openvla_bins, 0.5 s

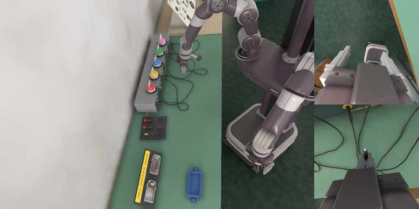R 168 -220 1426, 3 56 83, 17 -82 55, 10. L 428 248 967, 20 58 79, -56 -59 58, 94. Base. Camera 1097, -20 -58 -79

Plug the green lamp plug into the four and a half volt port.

91 201 90 128 128 128 0 128 128 128 128 128 128 255 128 128 128
